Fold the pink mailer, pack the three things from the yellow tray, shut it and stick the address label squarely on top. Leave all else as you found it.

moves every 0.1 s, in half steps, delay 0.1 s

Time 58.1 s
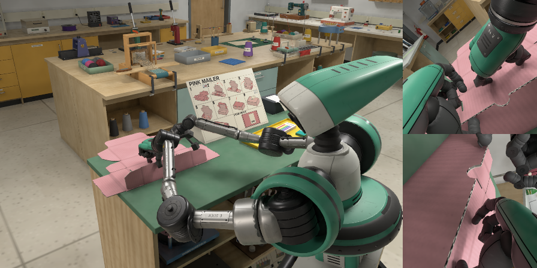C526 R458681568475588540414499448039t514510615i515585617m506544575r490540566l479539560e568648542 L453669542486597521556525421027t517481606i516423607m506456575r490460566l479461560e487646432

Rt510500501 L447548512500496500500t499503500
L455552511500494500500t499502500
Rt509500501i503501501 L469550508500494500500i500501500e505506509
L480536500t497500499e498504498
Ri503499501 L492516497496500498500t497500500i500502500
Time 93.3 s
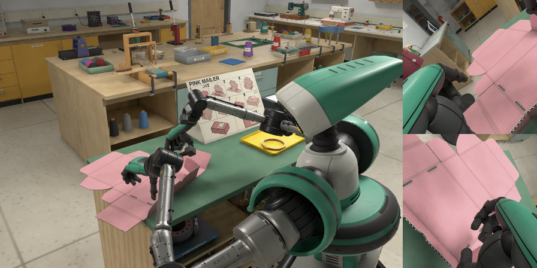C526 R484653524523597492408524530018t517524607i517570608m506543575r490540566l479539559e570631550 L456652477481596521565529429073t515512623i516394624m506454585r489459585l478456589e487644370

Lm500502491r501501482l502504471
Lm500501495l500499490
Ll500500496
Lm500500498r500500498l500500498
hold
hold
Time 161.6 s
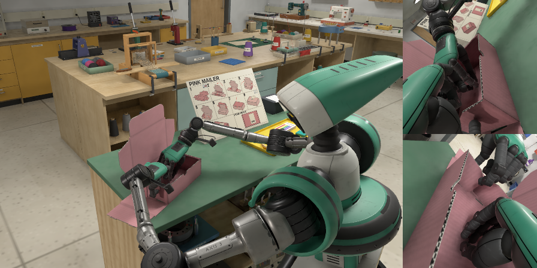C526 R473679531475597497443482420003t515538623i521556626m504557625r488557622l472559610e577651548 L465672501499591541460537416029t516484607i517423608m506457574r490460566l479461560e483648384

L445482410e513480438
L446480418e510480450
Rt505474505 L446488434498498498500e506482467
L450496454494494497500
L452508469485488496500
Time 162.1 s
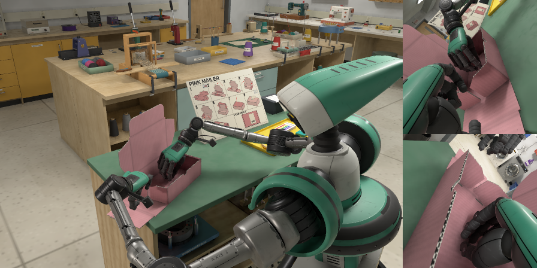C526 R473679531475597497443482420003t515539624i521556626m504557625r488557622l472559610e577651548 L452668480498591541461537416029t516484607i517423608m506457574r490460566l479461560e486644373

Rt505474503 L455516479479480492500
L460522487473474491500
L467526492471472491500
L473530497471472493500
L480534500471472493500
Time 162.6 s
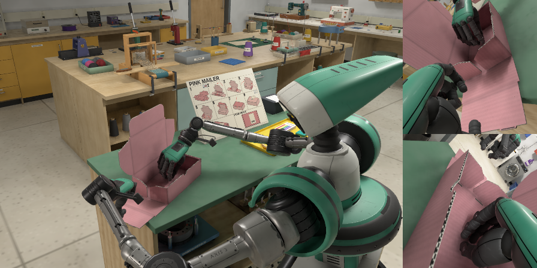C526 R473679532475597497443482420003t515539623i521556626m504557625r488557622l472559610e577651548 L443672474499598522480521404029t516484607i517423608m506457574r490460566l479461560e484641375

L484528504477478495500
hold
L496506502
hold
hold
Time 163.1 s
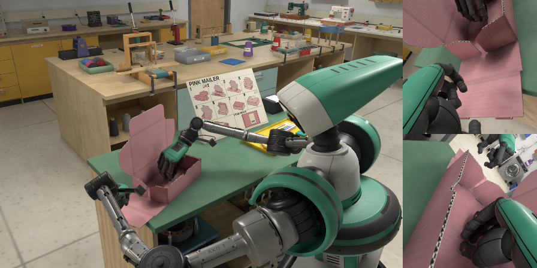C526 R473679532475597497443482420003t515539623i521556626m504557625r488557622l472559610e577651548 L441677473500600510492510401029t516484607i517423608m506457574r490460566l479461560e483640377

L496502504
hold
L496504502508502499500
L498510498522508497500
L497518494530512494500
L498524496532512494500
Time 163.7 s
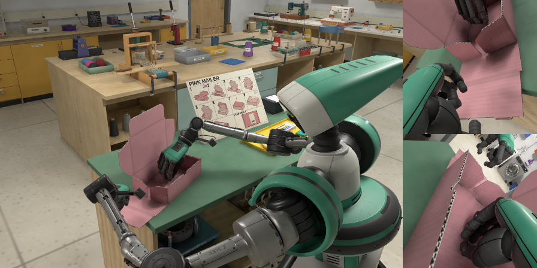C526 R473679532475597497443482420003t515539623i521556626m504557625r488557622l472559610e577651548 L441677473501598519489519402029t516484607i517423608m506457574r490460566l479461560e485643374

L498532500524510497500
Rt505475504 L498542504514506498500
L501540512
L506528517
Rt505476504 L509516521
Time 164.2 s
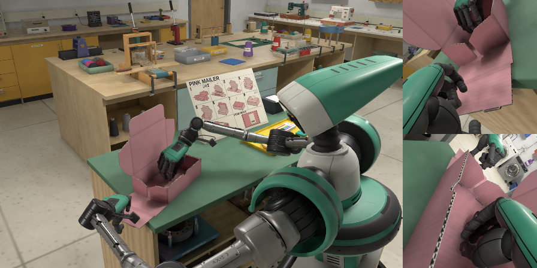C526 R473679531475597497443482420003t515539623i521556626m504557625r488557622l472559610e577651548 L442685473504594533484534407029t516484607i517423608m506457574r490460566l479461560e487648374

Rt504476504 L511508527
L509500525
Rt504477504 L506490519e496490502
L501484510
L501478506
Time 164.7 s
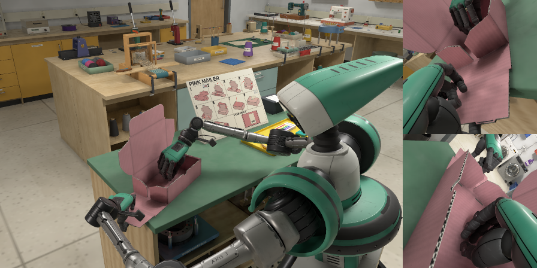C526 R473679532475597497443482420003t515539623i521556626m504557625r488557622l472559610e577651547 L444685478504594533484533407029t516484607i517423608m506457574r490460566l479461560e486647375

L500474504498500500500
Rt503478504 L498470504494500501500
L497466506
L499464506494500501500t499499500
L501458512
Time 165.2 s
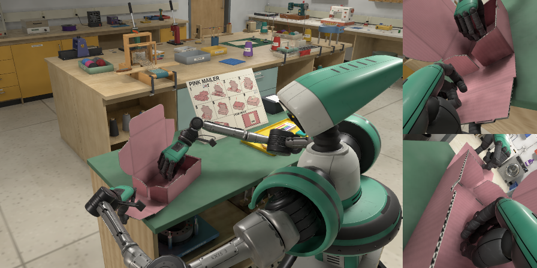C526 R473679532475597497443482420002t515539623i521556626m504557625r488557622l472559610e577651548 L444677478504595531484531406029t516484607i517423608m506457574r490460566l479461560e485644375

Rt503478504 L506456519i499500499
Rt503479504 L509464521
L504482514t500500499
L499498506500500498500
Rt503479505 Lt501500499
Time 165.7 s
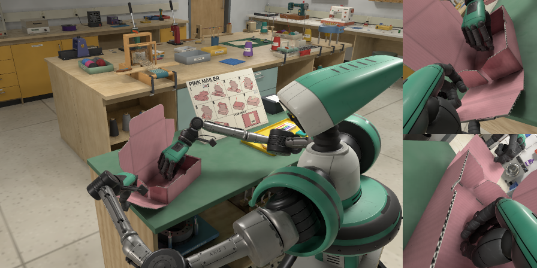C526 R473679532475597497443482420002t515539623i521556626m504557625r488557622l472559610e577651547 L446669481503596529484530406029t515483607i516423607m506457574r490460566l479461560e484642377

hold
Rt503480504
Rt503479504
L498502504
Rt502478504
hold
Rt502477504 L496504504
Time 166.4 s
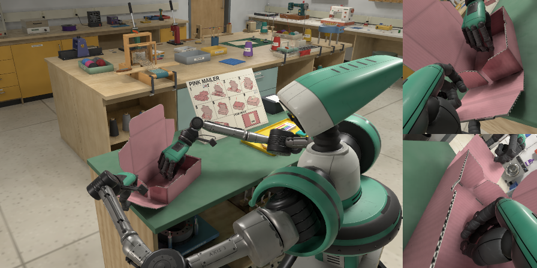C526 R473679532475597497442482420001t515540624i521556626m504557625r488557622l472559610e577651548 L446669481504595530484530406028t516483607i516423607m506457574r490460566l479461560e484642377

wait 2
Rt502476503 L507486521498508500500t500499500i500501500
L516468536498516500500t500496499i500504499m500500499r500500499l500500499
L521460542498520500500t501492498i501508498m500500497r500500497l500500497
R503534508t502477504 L518468536496518500500t501489498i502510497
L515480526496516500500t501486497i502511496m500500497r500500497
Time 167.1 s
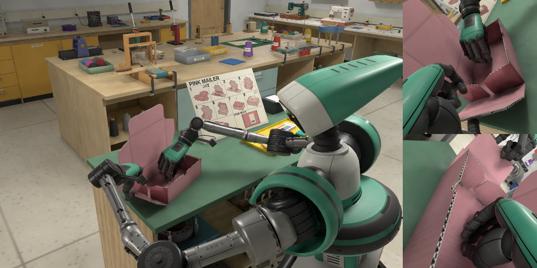C526 R473679532475597497443483420002t514539623i521556626m504557625r488557622l472559610e577651548 L450662487507596528473529408019t516477605i517430605m506457572r490460564l479460557e481641385

L510488519496512500500t501492499i501505499m500500497r500500497l501500498
Rt502476504 L506494513496510500500t501493499i500504500m500500497r500500497l501499498
L503498512496508500500t500500501i499499501m500500497r500500497l501499498
L503500510496508500500t500499500i500501500m500500497r500500497l500500498
Rt502477504 L503500508494506501500t501500500m500500497l500500498
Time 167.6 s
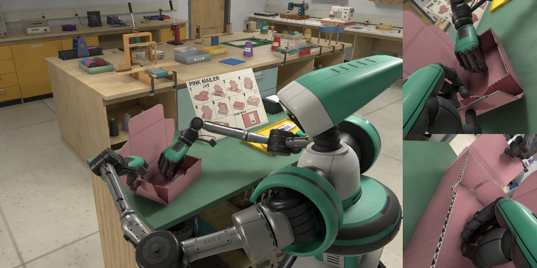C526 R473679531475597497443483420003t514539623i521556626m504557625r488557622l472559610e577651548 L453660489508597525464526410008t517470605i518436604m506456567r490460560l479460554e480640390

L501500508494506503500t502488495i502511497m500500497r500499497l500500498
Rt503478505 L501500508t502490497i501509499m500500497l500500498
L499500506498504500500t502489496i502509498m500499498l500499498
Rt503479504 L496502502498502500500t501493497i500503500m500499498r499499498
Rt503478504 L494502501498502500500t501494497i500502499m500499499l500499499
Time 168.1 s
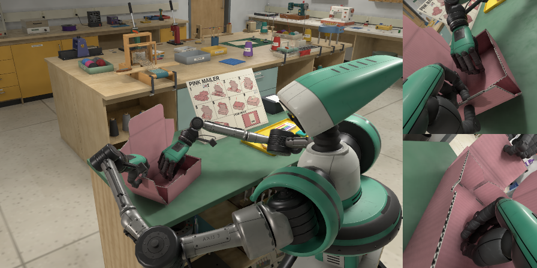C526 R473679531475597497443482420002t514540624i521556626m504557625r488557622l472559610e577651548 L453659490508597522460523411000t518462603i520446602m506455563r490459557l479459551e479639392

L494502499t501493496i500503499r499499499l500499499
L494502499498502500500r500498500
Rt503477504 L494502499496502500500t502486494i502511496
L496498504494502503500i502512495
L502496514490502503500t502486493e494482515
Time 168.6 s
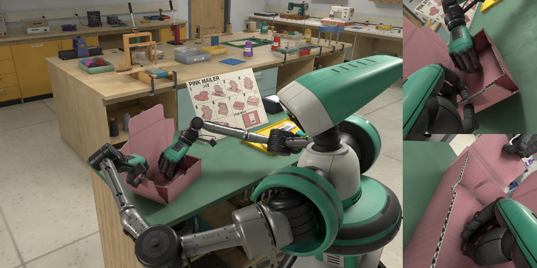C526 R473679532475597497442482420002t514540624i521556626m504557625r488557622l472559610e577651548 L453659489507598519459521411000t517460605i519445605m506455562r490457556l478458550e479639392

Rt503476504 L509494527487502506500t503485491i503514493
L514494537481502508500t502484490i502514492
L520498546473500511500
L522502552467500514500
Rt503476503 L527508555466500516500
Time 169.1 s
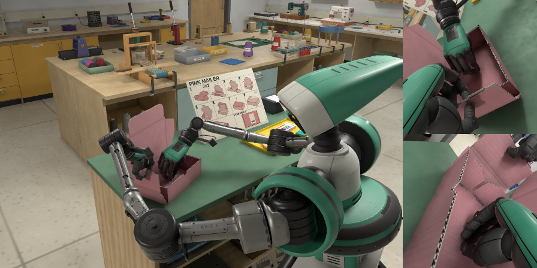C526 R473679531475597497443483420002t514539624i521556626m504557625r488557622l472559610e577651548 L457656496499600502457501410000t517460605i520446606m506455562r490457556l478458550e477632403

L527514557466500516500
L525522555465500514500
L522526550469500514500i503515490
L512524533479500509500
Rt504476504 L502518516
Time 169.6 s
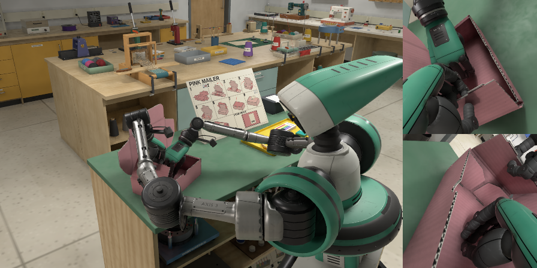C526 R473679531475597497443482420002t514539623i521556626m504557625r488557622l472559610e577651548 L463658506487596477459473413000t517460604i519445607m506455562r490457556l478458550e479626421

L495514505498500500500t504485492i504516489
hold
hold
Rt504475504
Rt504476505 Lt502492497i502509495
L492514501t499500500i500501500
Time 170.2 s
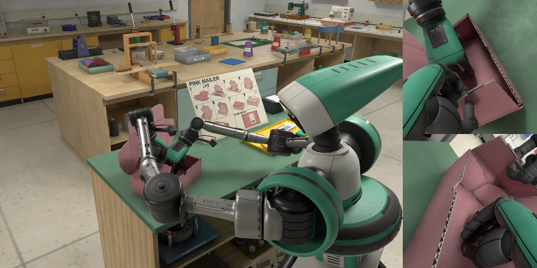C526 R473679531475597497443482420002t514539623i521556626m504557625r488557622l472559610e577651548 L463658507486596476459473413000t517460604i519445607m506455562r490457556l478458550e479626422

Rt505477505 L492512499502498498500t500501500i500499500
L492510499t500502500i499498500
L492506499504498496500t501500500i499500500
Rt505476503 L492502499505496495500t500501500i499499500
L494496499507494495500t500505502i499495500m500500501
